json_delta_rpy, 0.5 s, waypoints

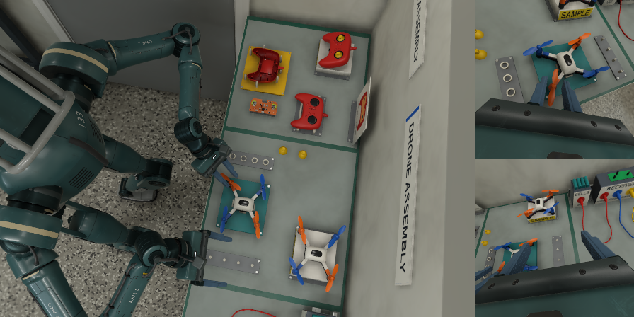R 519 -197 198, 74 5 -67, 7 -100 1, 99. L 484 51 72, 59 -34 -73, -50 -87 0, 29. Base. Camera 576 -263 1253, -6 31 -95, 98 18 -1

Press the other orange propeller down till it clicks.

{"left": {"position": {"x": 2.6, "y": -2.6, "z": -17.6}, "rotation": {"roll": -0.1, "pitch": 0.0, "yaw": -0.1}}, "base": {"forward": 0.1, "left": -0.1, "turn_left": 0.0}}
